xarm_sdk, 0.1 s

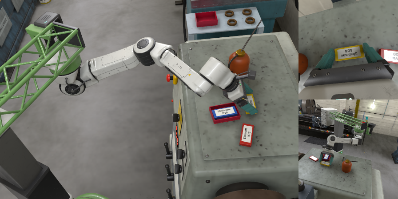R 495 -752 32, 28 -57 -77, -89 -45 1, 89. Camera -293 -859 943, 53 39 -75, 48 -87 -11
arm.set_servo_cartesian([494.7, -752.0, 31.9, 179.4, -39.8, -62.9])
arm.set_gripper_position(807)

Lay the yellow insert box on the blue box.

arm.set_servo_cartesian([490.4, -748.4, 55.4, 179.8, -39.8, -66.7])
arm.set_gripper_position(767)
